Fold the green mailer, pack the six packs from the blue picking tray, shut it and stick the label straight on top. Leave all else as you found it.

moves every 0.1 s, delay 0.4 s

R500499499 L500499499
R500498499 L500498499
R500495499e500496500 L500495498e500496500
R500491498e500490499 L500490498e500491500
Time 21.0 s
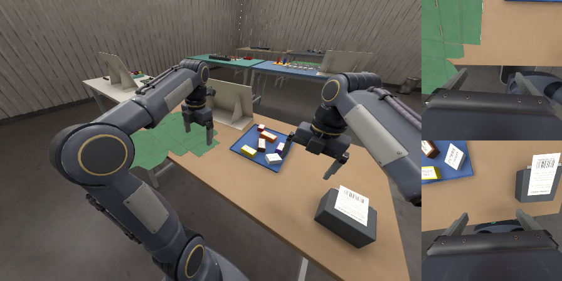C538 R572584322500600500573500432110e570545246 L488584359500600500573500432110e453539290 E543538

R500486498e500485499 L500486498e500486500
R500482498e500482500 L500482499e500482500
R500478499e500479500 L500478499e500479500
R500475499e500478501 L500474499e500477501
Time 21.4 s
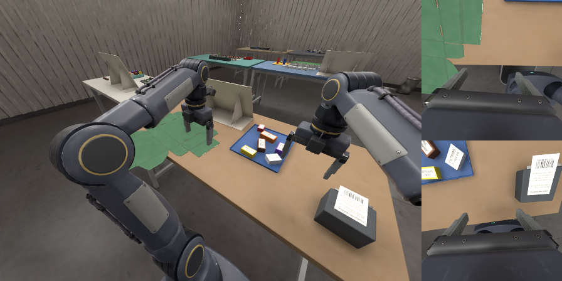C538 R571584322500600500573500432110e570546246 L488584359500600500573500432110e453540290 E543538

R500471499e500478502 L500471498e501477501
R500472499e500478502 L500472498e501477501
R500475498e500478500 L500475499e500477500
R500479498e500478500 L500478499e500478500
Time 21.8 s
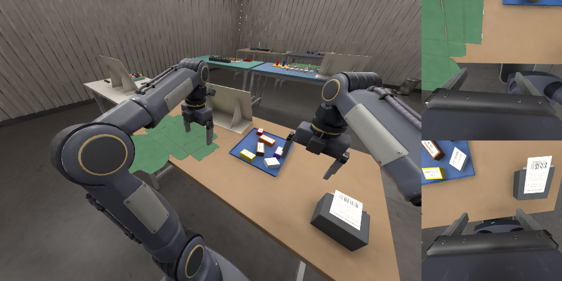C538 R571584322500600500573500432110e570546246 L488584359500600500573500432110e453541290 E543538

R500478499e500478500 L500478499e500478500
R500477499e500478500 L500477498e500478500
R500476498e500478500 L500476499e500478500
R500478498e500479500 L500478499e500479500
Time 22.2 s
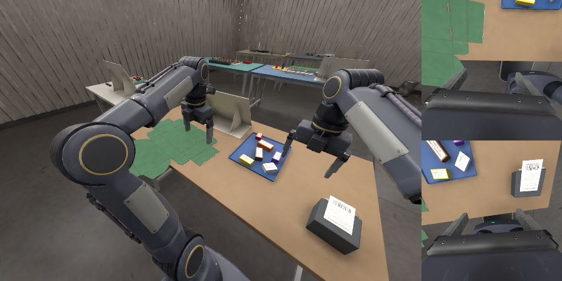C538 R571583322500600500573500432110e570547246 L488583359500600500573500432110e453541290 E543538

R500477498e500479500 L501477499e500479501
R500478499e500478500 L501477498e500478500
R500479499e500478500 L500478498e500478499
R500477499e500478500 L499477498e500478500
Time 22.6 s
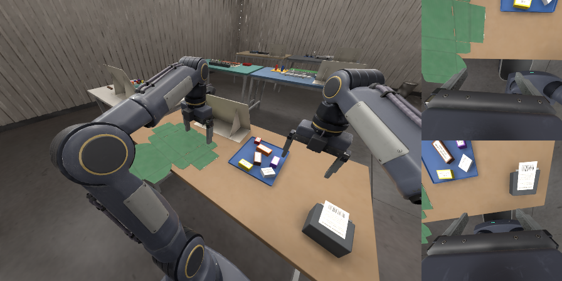C538 R571583321500600500573500432110e570546246 L488583359500600500573500432110e453541290 E543538

R500477498e500478500 L500478498e500478500
R500477498e500478500 L500477499e500478500
R500477498e500478500 L500476499e501478500
R500477499e500478500 L500477499e500478500
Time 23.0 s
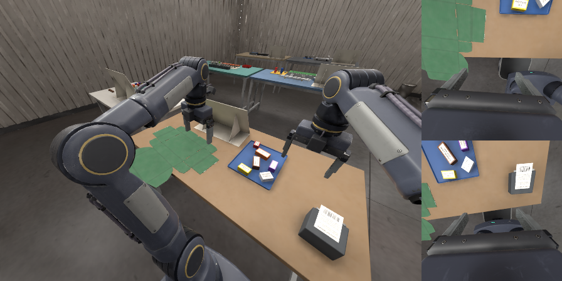C538 R571583322500600500573500432110e570547246 L488583359500600500573500432110e453541290 E543538

R500479499e500479500 L500479498e500478500
R501478498e500478500 L500478498e500478500
R501478498e501478500 L500477498e500478500
R500477498e500479500 L500477498e500478500
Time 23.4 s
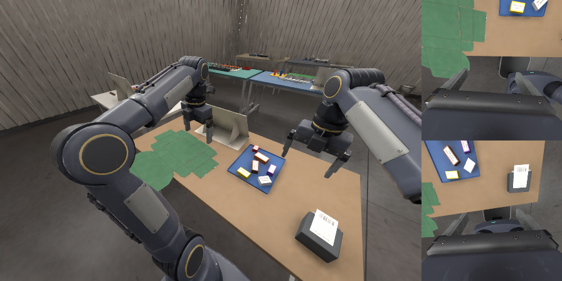C538 R571582321500600500573500432110e570547246 L488582359500600500573500432110e453541290 E543538

R500477499e500479500 L500477498e500478501
R500477498e500478500 L500477499e500478501
R500478498e500478500 L500478499e500478500
R500477498e500478500 L501477498e501478500
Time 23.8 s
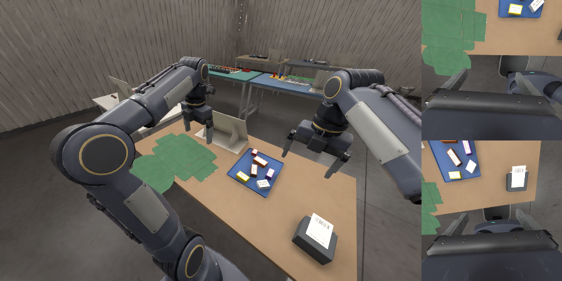C538 R572583322500600500573500432110e570546246 L488583359500600500573500432110e453541290 E543538

R500478499e500478500 L501477498e500478500
R500481498e501478499 L500480498e500478500
R500485498e501479498 L500485498e500479499
R500489498e501485499 L500490498e500486499
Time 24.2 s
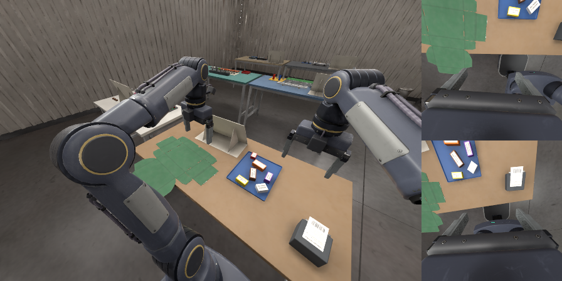C538 R572583321500600500573500432110e570547246 L488583359500600500573500432110e453541290 E543538

R500495498e500494500 L500494498e500494500
hold
hold
L500499498
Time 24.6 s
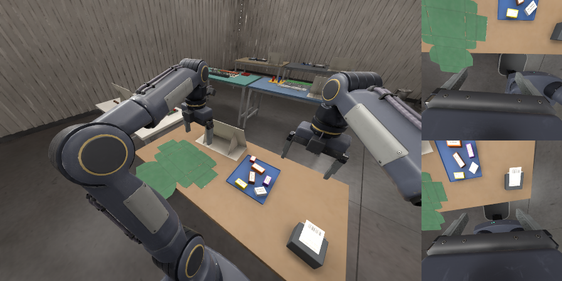C538 R571584321500600500573500432110e570546246 L488584359500600500573500432110e453540290 E543538

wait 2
B500502500
B499506500
B497512500
B496518500
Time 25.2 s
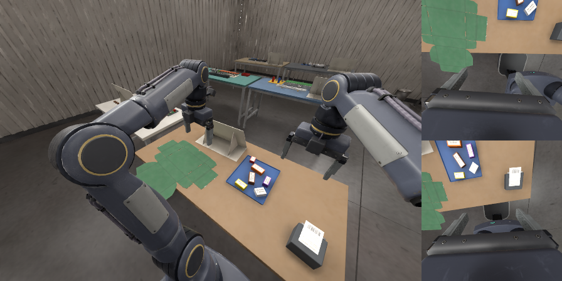C538 R571584321500600500573500432110e570545246 L488584359500600500573500432110e453539290 E543538

B495525500
B494531499
B492537499
B491542499
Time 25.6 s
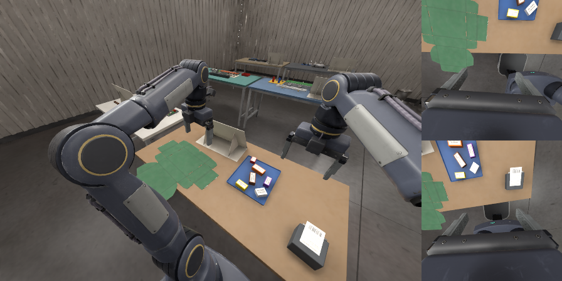C538 R571584322500600500573500432110e569545246 L487584359500600500573500432110e452539290 E543538

B490547500
B489551500
B488558499
B487561499
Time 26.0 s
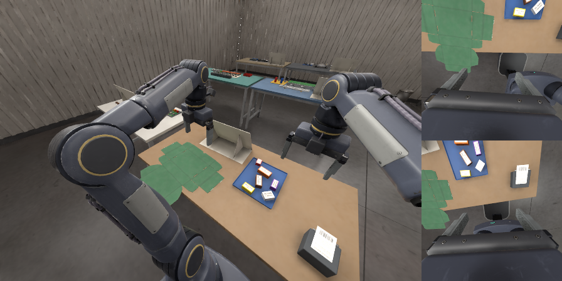C538 R571584321500600500573500432110e569545246 L487584359500600500573500432110e452539290 E543538

B487565499
B486567499
B486570499
B485571499
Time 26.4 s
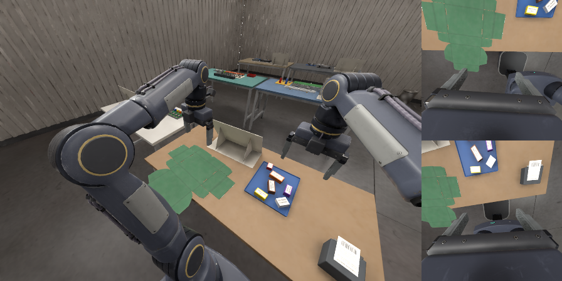C538 R571584322500600500573500432110e569545246 L488584359500600500573500432110e452539290 E543538

B484574499
B484574499
B484577499
B484576500
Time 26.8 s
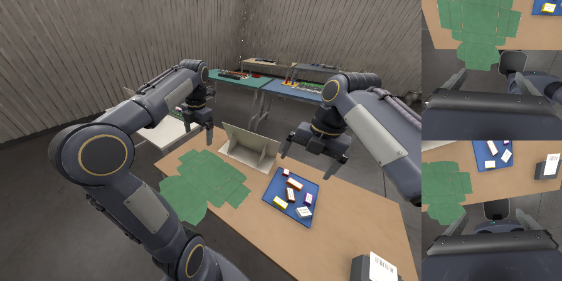C538 R571584321500600500573500432110e570545246 L488584359500600500573500432110e453539290 E543538

B484577499
B485574499
B485574499
B485570500
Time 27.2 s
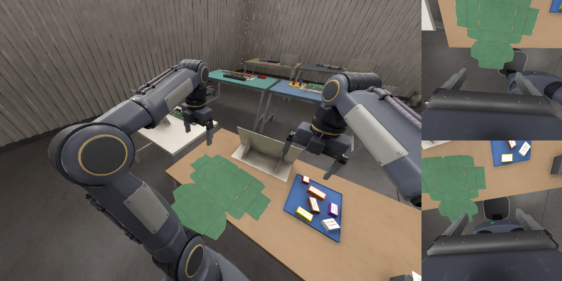C538 R571584321500600500573500432110e570545246 L488584359500600500573500432110e453539290 E543538

B485569499
B486567499
B487564499
B488559499
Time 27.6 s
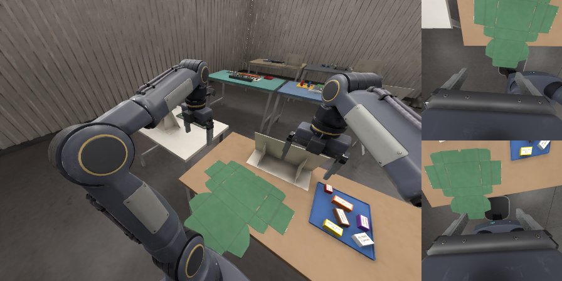C538 R572584321500600500573500432110e570545245 L488584359500600500573500432110e453539290 E543538

B489554499
B490550500
B490545500
B491540499
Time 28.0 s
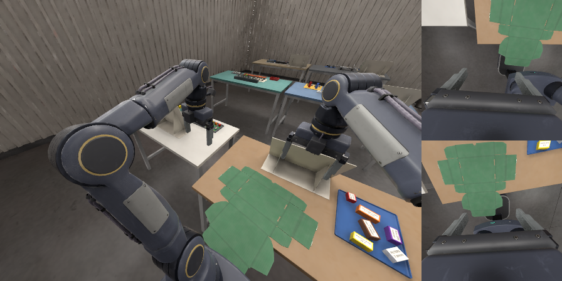C538 R572584321500600500573500432110e570545245 L488584359500600500573500432110e453539290 E543538

B493534499
B494529500
B495522500
B497515500
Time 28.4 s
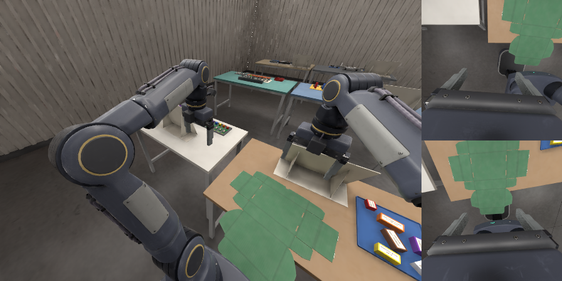C538 R572584321500600500573500432110e570545245 L488584359500600500573500432110e453539290 E543538

B498509500
hold
hold
hold
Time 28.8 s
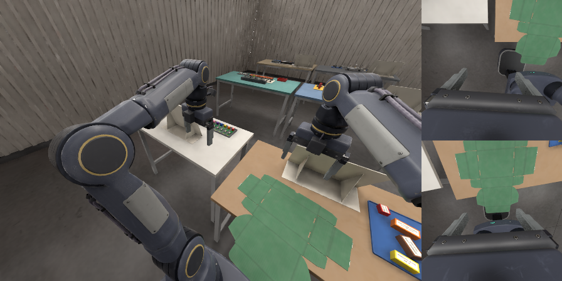C538 R572584321500600500573500432110e571545245 L488584359500600500573500432110e453539289 E543538

hold
hold
E496502
E477512
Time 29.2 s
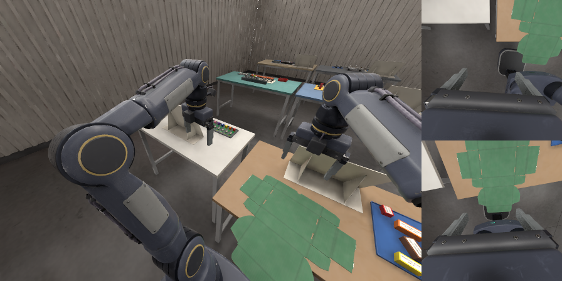C538 R572584321500600500573500432110e570545245 L488584359500600500573500432110e453539290 E543538

E446528
E411545
E385558
E376563
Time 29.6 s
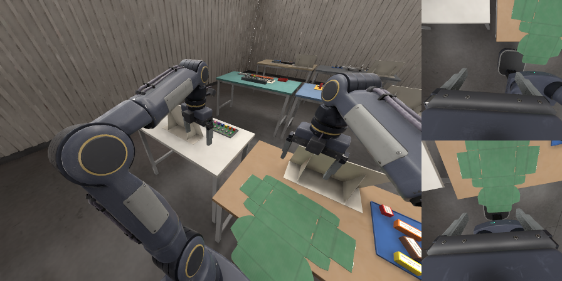C538 R571584322500600500573500432110e570545246 L487584359500600500573500432110e453539290 E543538

E384559
E410546
hold
hold
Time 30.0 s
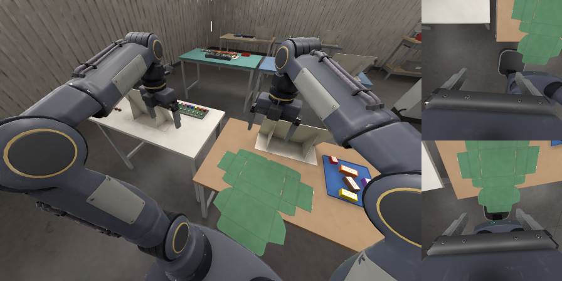C547 R541581340500600500590500456110e562542267 L450581351500600500590500456110e437536275 E526547

hold
hold
hold
hold
